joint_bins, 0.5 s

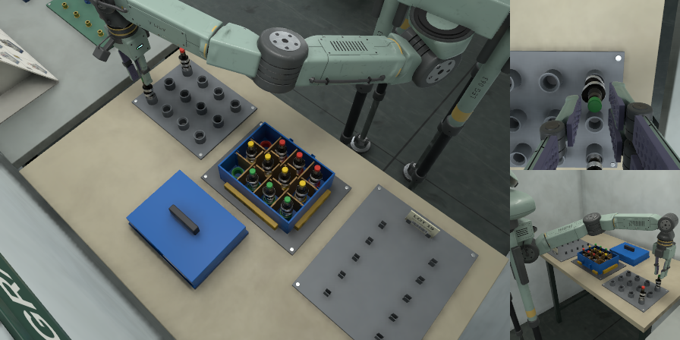R joints 32 107 94 52 75 98 -76, 574 -561 107, 0 0 -100, -13 -99 0, 26. Torso joints 583. Base. Camera 973 79 890, -38 -29 -88, -57 82 -2

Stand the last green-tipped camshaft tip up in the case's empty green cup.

127 125 129 131 129 125 126 0 128 128 128 128
